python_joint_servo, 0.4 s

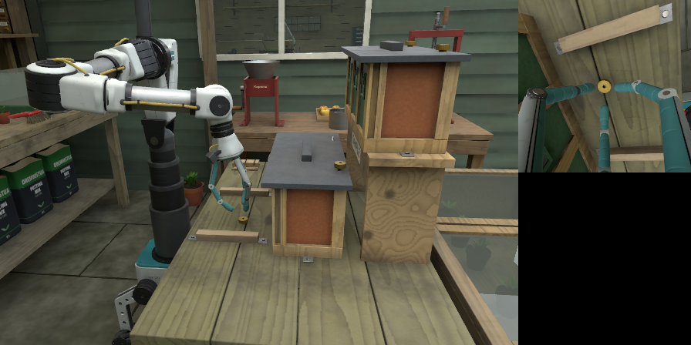R joints 108 100 -115 116 -101 73 64, 377 -457 54, 17 0 -99, -68 72 -12, 37, tips 0 -25 199, 21 12 199, -22 12 199. Torso joints 336. Base. Camera 525 -1364 500, -10 93 -36, 100 9 -2
arm.servo_j([1.886, 1.748, -2.013, 2.028, -1.757, 1.268, 1.123])
arm.gripper.move(0.037)
arm.move_thumb(0.000, -0.025, 0.199)
arm.move_index(0.021, 0.012, 0.199)
arm.move_middle(-0.022, 0.012, 0.199)
torso.move(0.336)
base.move(0.000, 0.000, 0.000)

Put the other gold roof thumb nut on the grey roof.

arm.servo_j([1.852, 1.719, -2.053, 1.998, -1.775, 1.194, 1.132])
